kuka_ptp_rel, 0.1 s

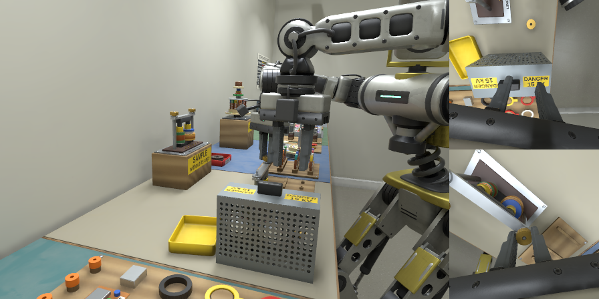R joints 102 24 -99 96 -80 85 49, 439 -61 133, 1 0 -100, 36 -93 0, 23. L joints 120 38 -117 83 114 -85 83, 505 223 198, 0 0 -100, -69 72 0, 38. Torso joints 315. Base. Camera 738 704 335, -22 -95 -22, -98 22 2

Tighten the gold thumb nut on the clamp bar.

R: PTP_REL {A1 0.40, A2 -0.11, A3 -0.52, A4 -0.05, A5 0.34, A6 -0.34, A7 12.75}
R: GRIP(0.0)
